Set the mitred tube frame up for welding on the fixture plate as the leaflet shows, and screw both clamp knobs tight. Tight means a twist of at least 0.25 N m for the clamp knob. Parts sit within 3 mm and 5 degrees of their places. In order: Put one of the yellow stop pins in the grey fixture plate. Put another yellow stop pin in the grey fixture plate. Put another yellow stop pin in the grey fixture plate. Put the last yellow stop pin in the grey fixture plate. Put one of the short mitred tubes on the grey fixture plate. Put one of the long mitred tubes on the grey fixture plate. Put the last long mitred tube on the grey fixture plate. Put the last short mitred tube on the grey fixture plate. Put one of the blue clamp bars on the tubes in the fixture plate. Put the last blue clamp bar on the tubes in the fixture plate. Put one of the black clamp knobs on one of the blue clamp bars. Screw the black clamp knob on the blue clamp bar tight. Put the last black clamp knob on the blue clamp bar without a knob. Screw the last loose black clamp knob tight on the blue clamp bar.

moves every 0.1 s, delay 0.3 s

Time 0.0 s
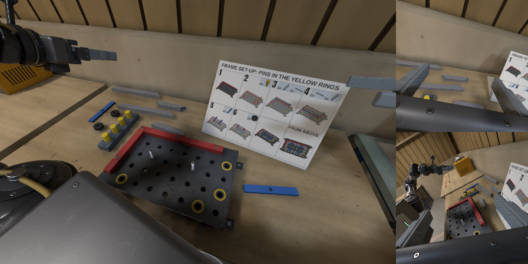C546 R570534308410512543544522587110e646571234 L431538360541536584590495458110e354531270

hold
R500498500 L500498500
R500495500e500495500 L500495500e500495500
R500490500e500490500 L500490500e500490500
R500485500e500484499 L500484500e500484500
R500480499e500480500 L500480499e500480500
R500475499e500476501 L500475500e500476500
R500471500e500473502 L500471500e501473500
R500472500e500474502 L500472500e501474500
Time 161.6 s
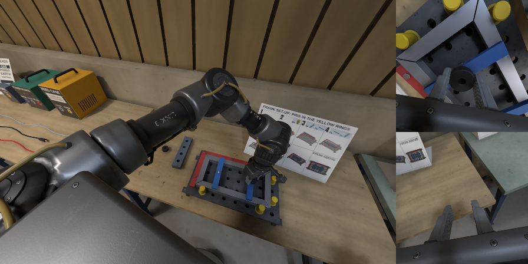C546 R649639238539561569587500451034e635553145 L560659328500600500403500476039e510553335

hold
L500499500500496500500
L500500500500477500500
L500500499500455500500
L499500500500442500500
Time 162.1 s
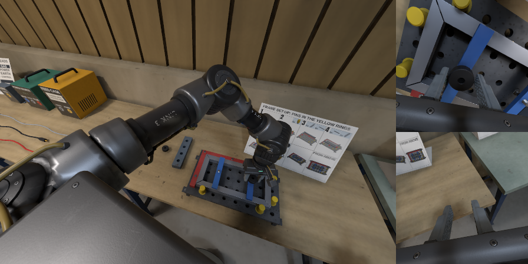C546 R649639238539561569587500451034e635553145 L560659329500600500400500508047e511551335

L500500500500440500500
L500500501500439500500
L500500500500440500500
L500500500500440500500
L499500500500439500500
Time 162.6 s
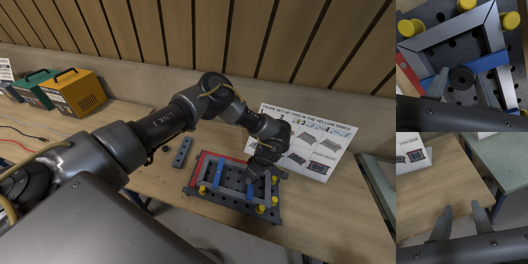C546 R649639238539561569587500451034e635553145 L560659328500600500434500425047e507559337

L499500500500439500500e496510502
L500500500500439500500e500503500
L500500500500440500500e503498499
L500500500500439500500e500499500
L500500500500440500500e500502500
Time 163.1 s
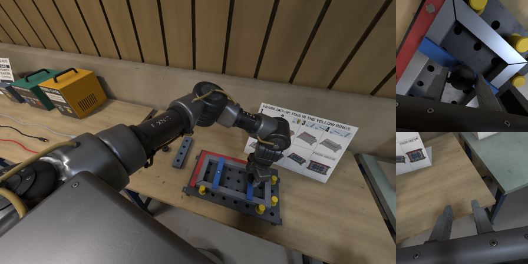C546 R649639238539561569587500451034e635553144 L560658328500600500531500405047e505564338

L500500500500440501500e502501498
L500500500500440500500e502501499
L500500499500439500500e500500500
L499500499500439500500e499500501
L500499500500439500500e500499500
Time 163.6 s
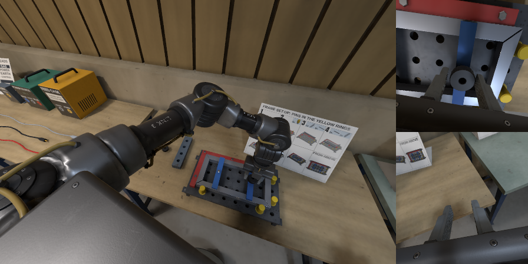C546 R649639238539561569587500451034e635553145 L560659329500600500595500469047e505565338

L500500500500439500500e499501500
L500500500500440500500
L499500500500440500500e500505500
L499500500499439500500e498503501
L500500501500439500500e500498500
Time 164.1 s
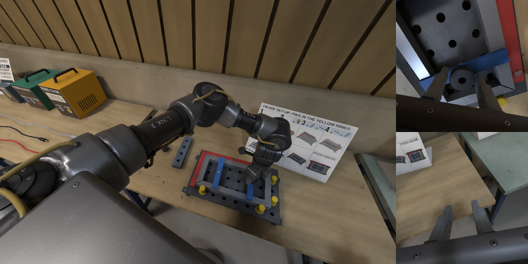C546 R649639238539561569587500451034e635553145 L560658328500600500575500567047e505565339

L500500500500439500500e500501500
L500499500500439500500e500500500
L500500500500442500500
L500501500500455500500
L499502500499471500500
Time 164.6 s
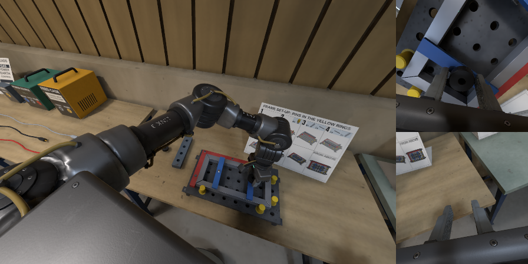C546 R649638238539561569587500451034e635553144 L560658328500600500480500598047e505566339

L499500501500486500500
L499500500
L500500499
L500500500500500500460
L500500500500500500460
